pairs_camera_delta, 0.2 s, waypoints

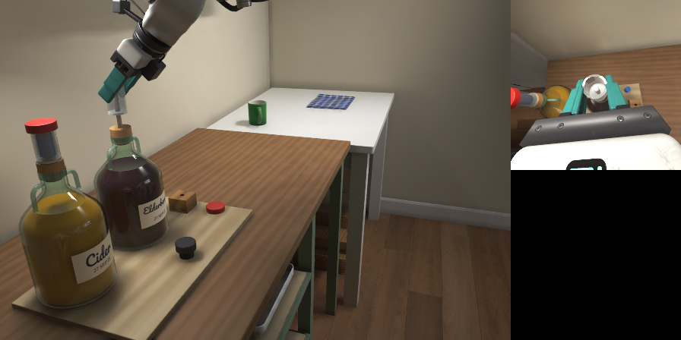R -276 -154 837, -65 60 46, 29 -37 88, 37. Base. Camera 506, -3 -92 -38

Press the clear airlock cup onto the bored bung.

position x=+0 y=+11 z=+5 rotation rx=+0.5 ry=+0.5 rz=+0.1 grip=-14 | base forward=+0 left=+0 turn_left=+0.0
